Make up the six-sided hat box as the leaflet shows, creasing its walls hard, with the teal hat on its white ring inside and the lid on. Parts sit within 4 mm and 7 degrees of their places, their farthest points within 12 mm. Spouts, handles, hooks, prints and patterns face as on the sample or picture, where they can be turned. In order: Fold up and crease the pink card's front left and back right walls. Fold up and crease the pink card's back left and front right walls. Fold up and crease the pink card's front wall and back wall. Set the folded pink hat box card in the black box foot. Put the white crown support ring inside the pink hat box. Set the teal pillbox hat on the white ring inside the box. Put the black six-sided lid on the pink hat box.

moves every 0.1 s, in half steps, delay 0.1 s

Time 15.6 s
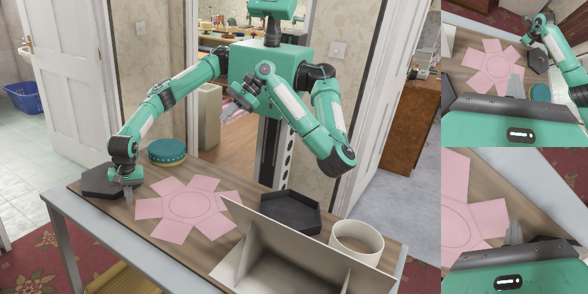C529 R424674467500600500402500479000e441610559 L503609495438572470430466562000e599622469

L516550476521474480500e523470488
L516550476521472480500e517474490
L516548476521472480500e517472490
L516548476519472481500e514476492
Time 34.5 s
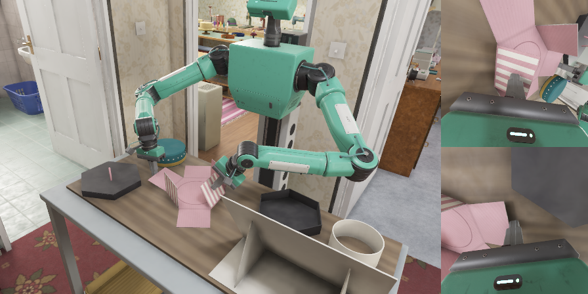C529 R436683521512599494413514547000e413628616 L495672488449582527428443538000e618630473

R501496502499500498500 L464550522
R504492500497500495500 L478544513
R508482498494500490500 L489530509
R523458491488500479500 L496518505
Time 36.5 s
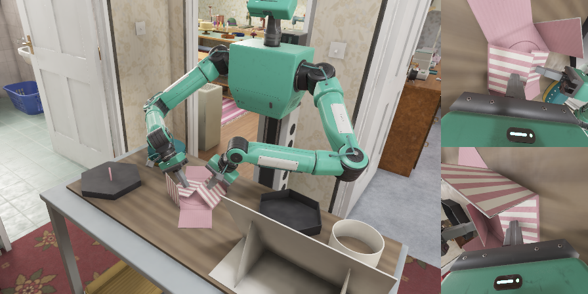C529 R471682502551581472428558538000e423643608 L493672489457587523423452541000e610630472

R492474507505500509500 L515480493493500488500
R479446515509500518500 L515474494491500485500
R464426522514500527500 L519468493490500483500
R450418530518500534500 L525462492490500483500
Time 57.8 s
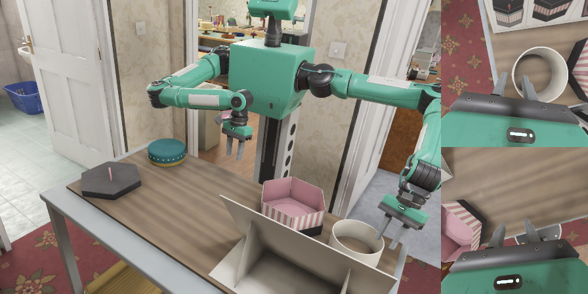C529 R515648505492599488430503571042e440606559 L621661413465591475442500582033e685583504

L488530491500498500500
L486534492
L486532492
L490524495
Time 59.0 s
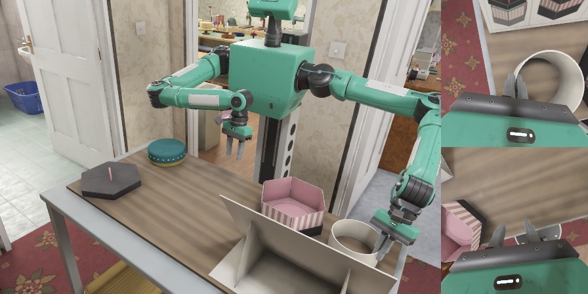C529 R515648505492599488430503571042e440606559 L617672410465591476442500581004e681590499

hold
L501482502
L501466502
L501440502
L501422502
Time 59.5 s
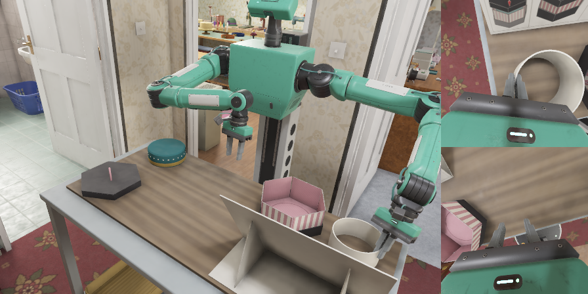C529 R515648505492599488430503571042e440606559 L617669410466591475442500581004e682589500

L501408502
L499404503
L493412509
L484424516
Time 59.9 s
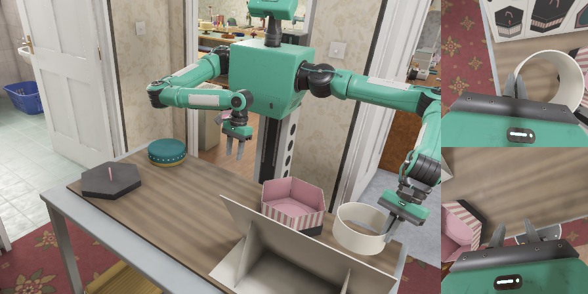C529 R515648505492599488430503571042e440606559 L617649410466591475442500581004e684584503

L468444528
L455462541
L441484557
L433494563
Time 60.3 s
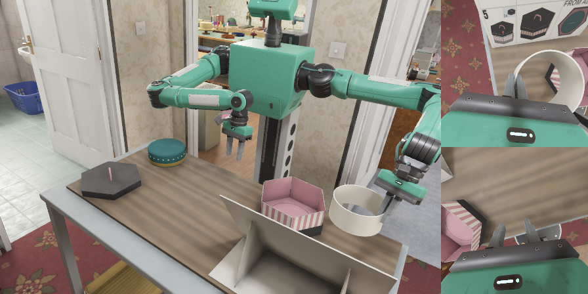C529 R515648505492599488430503571042e440606559 L610639416466591475442500581004e685582505

L429500568
L427502569
L425502570
L425502570
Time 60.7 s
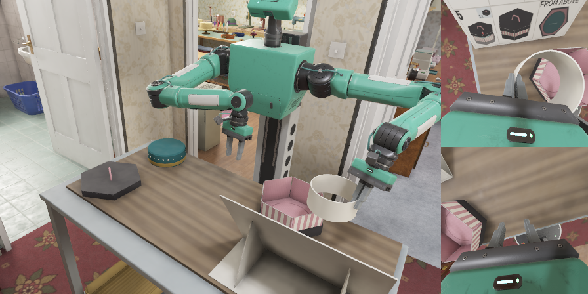C529 R515648505492599488430503571042e440606559 L595640430466591475442500581004e685583504

L427502569
L428502566
L437506559
L450508549
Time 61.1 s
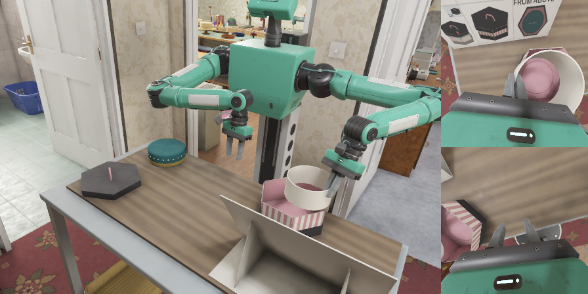C529 R515648505492599488430503571042e440606558 L580641443466591475442500581004e681588499

L467510534
R499498503 L482508520
L493504509
L498500504
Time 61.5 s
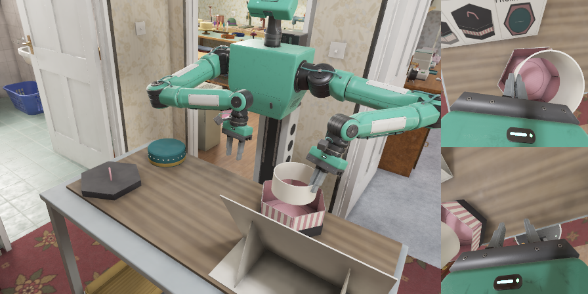C529 R515648505492599488430503571042e440606558 L574643449465591476442500581004e679591497

hold
hold
L501510502
L501524502
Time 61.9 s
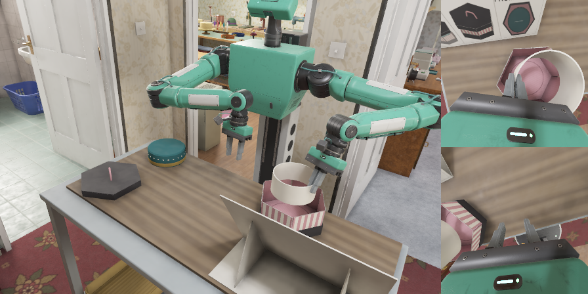C529 R515648505493599488430503571042e440606559 L574644449465591476442500581004e679591497

L501546502
L503562501
L503576501
L501576502e492514491
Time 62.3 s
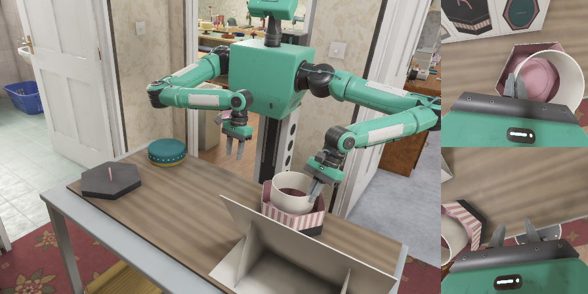C529 R515648505492599488430503571042e440606559 L574657448465591476442499581004e679593497

L499568503
L499554503
L500540504
L501522502
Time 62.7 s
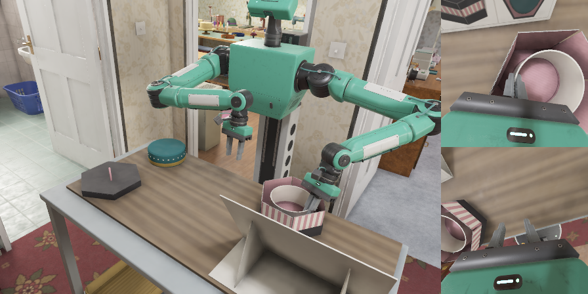C529 R515648505493599488430503571042e440606559 L574669448466591476442500581004e677595495

L501508502
L500502504500500500513
hold
hold
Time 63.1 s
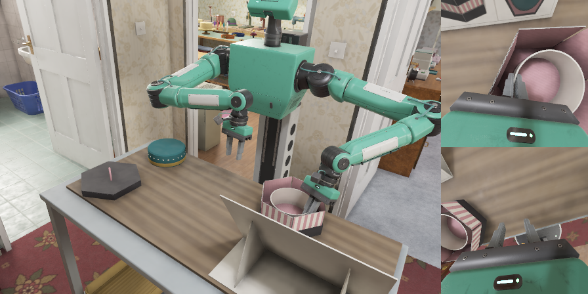C529 R515648505493599488430503571042e440606559 L574671449465591476442500581017e677596495

hold
hold
L499496503
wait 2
L499498503499500498483
hold
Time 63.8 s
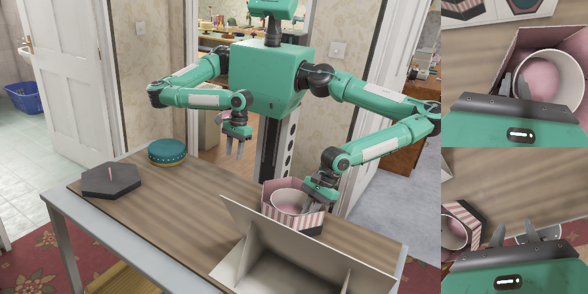C529 R515648505492599488430503571042e440606559 L574671448465591476442500581017e677596495

hold
hold
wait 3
L499494503
L499490503
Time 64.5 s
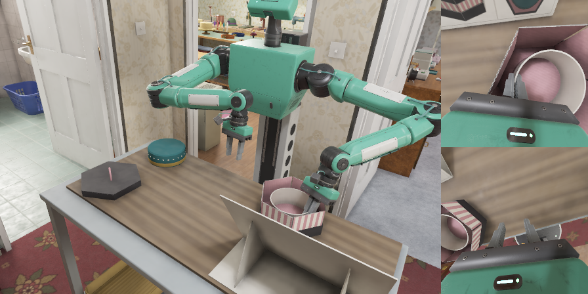C529 R515648505492599488430503571042e440606559 L574671448466591475442500581004e677597495

hold
L499494505
L499500505
L499502505
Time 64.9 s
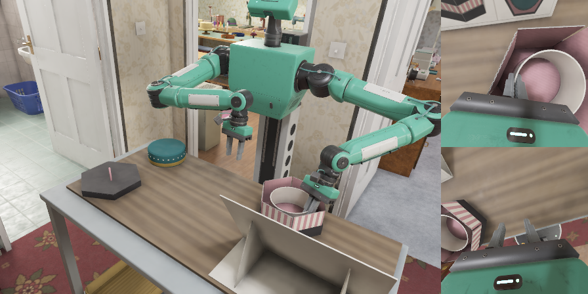C529 R515648505493599488430503571042e440606559 L574670449466591475442500581004e677596495

L498502504
L499500503499500503512
hold
L501498502500500500500
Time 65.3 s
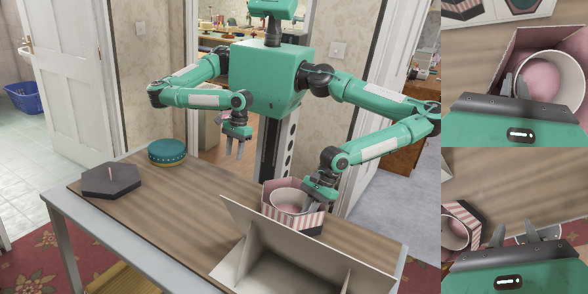C529 R515648505493599488430503571042e440606559 L574671449465590475442500581016e677596495

L499498503
hold
hold
L499498503500500500484
hold
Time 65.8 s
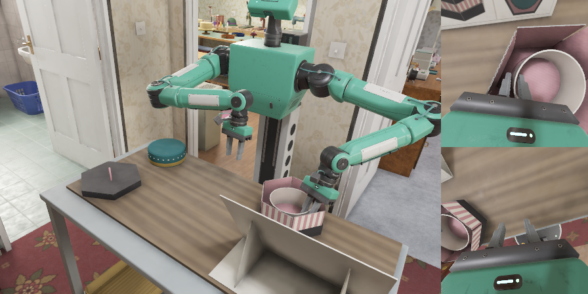C529 R515648505493599488430503571042e440606559 L574671449465591475442500581016e677596495

hold
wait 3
L501494502
hold
L500492500
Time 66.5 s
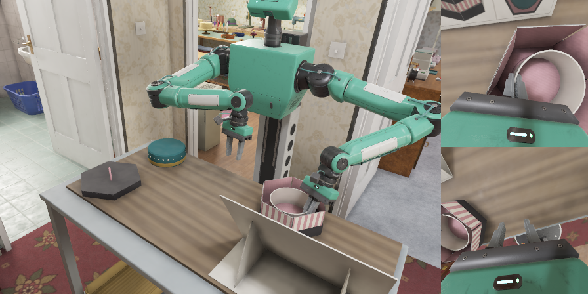C529 R515648505492599488430503571042e440606559 L574671449465591476442500581004e677596495

L502494499
L502496499
L500500500
L499502503
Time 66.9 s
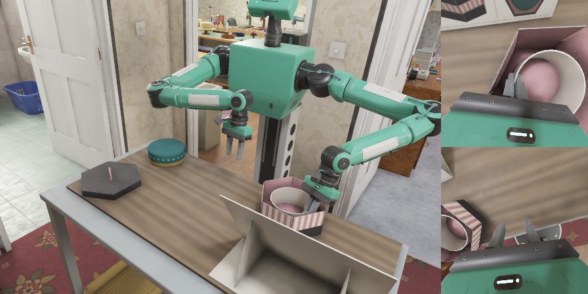C529 R515648505492599488430503571042e440606559 L574670448465591475442500581004e677596495

L499502503
hold
hold
L499498503500500500512
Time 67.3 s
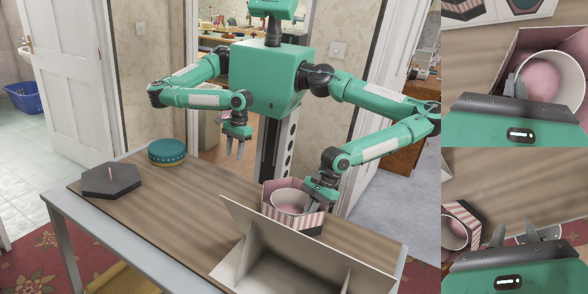C529 R515648505492599488430503571042e440606559 L574671448465591475442500581004e677596495

hold
hold
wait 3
R490498511 L499486503
R477498521 L499470503
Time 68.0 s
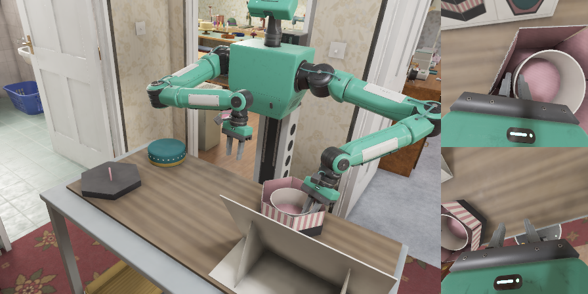C529 R515648505492599488430503571042e440606559 L574671448465591476442500581016e677596495

R458500535498498501500 L499448503
R443500546 L499432503
R434500553499498503500 L492426507499498498500
R431500555499498503500 L483428510501496497500
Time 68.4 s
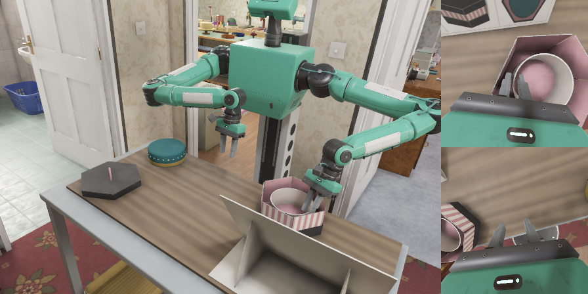C529 R505648512492599487429503570042e429606568 L574660448465591475442500581016e678593496

R429502557498498504500 L465444519504490495500
R427502558 L444462531508486493500
R427500558499500503500 L422480542510482489500
R429500557499498503500 L410490549511480487500e398566426
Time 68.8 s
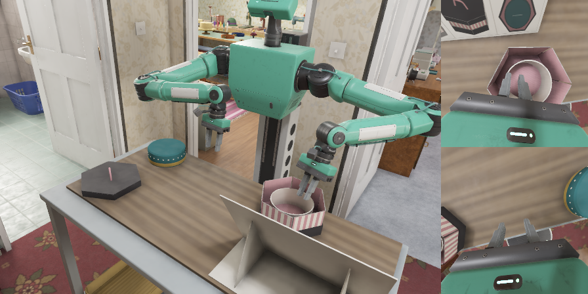C529 R490649523490599486428503570042e418606584 L566650453471593477436499576016e669601488

R429500557499498503500 L405496555509480488500
R429500557499498503500 L408496560507482491526
R429500557 L410500568504488495500
R430500558498498504500 L412500571502492496500
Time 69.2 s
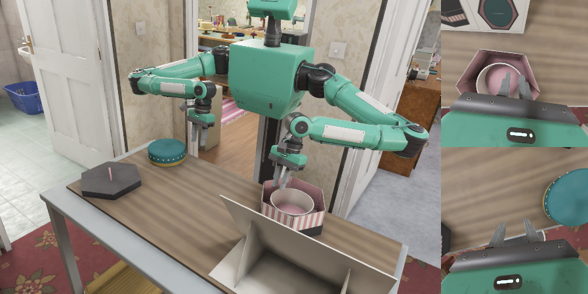C529 R476649535489598485427502568042e409605603 L546649464481596480426500567039e646613476

R430500558 L413504573
R429502557 L414504575
R431502555499498503500 L416504574500500500500
R431500555e487480606 L417506575
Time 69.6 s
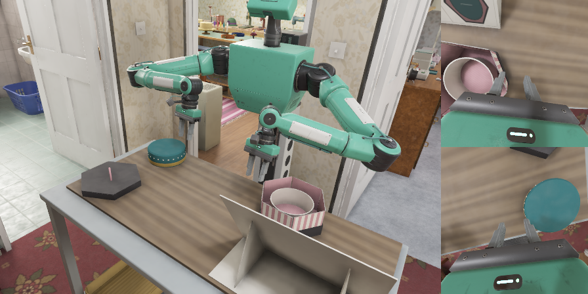C529 R461649546488598484427502568042e403603625 L528650479483596480424500565042e622621470

R431500555498498504500e493476609 L418506577e385518492
R429500557 L418504577e389494490
R432500557499498503500 L417504575e386484493
R431500555499498503500 L419504574e387474498
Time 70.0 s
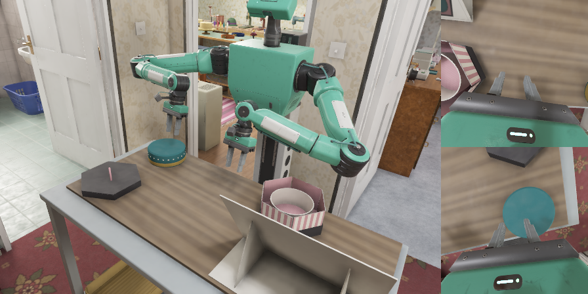C529 R448650556486597482426501567042e403599642 L512652493483597480424500565042e605622469

R430500554 L419506574e387482509
R431500553497498502500 L419504574e388480516
R434502553 L420506576e390478522
R439510550499500503500 L419506574e392484530
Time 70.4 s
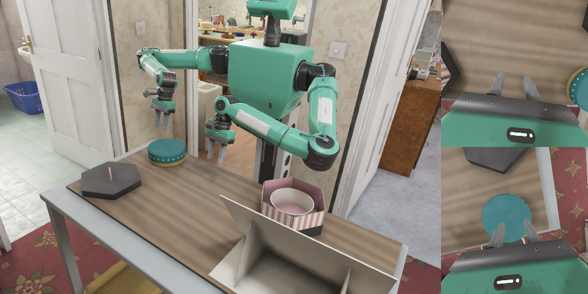C529 R431650569485597481424501565042e408593669 L493653511484597480424500565042e575617471

R447522544499500503500 L422506572
R456534536 L425510570
R465546528 L433518568
R477554521 L441524565
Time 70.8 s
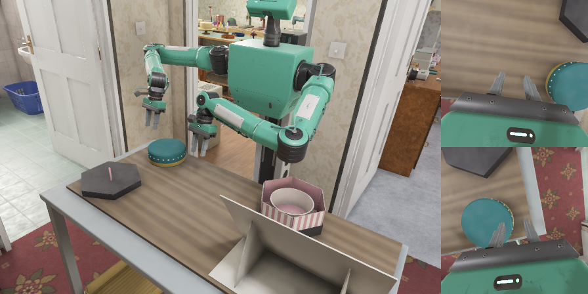C529 R421655577484597480424501565042e412591679 L478655524484597480424500565042e559617478

R485548514 L452528559
R492532507 L460530554
R499514503 L473524540
L483516526
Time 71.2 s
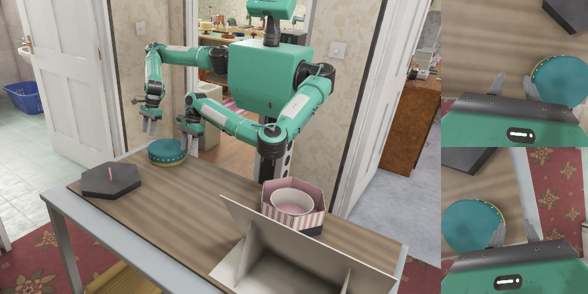C529 R416665581484597480424501565042e413592681 L466661537484597480424500565042e546620488

L494506513
hold
hold
hold
hold
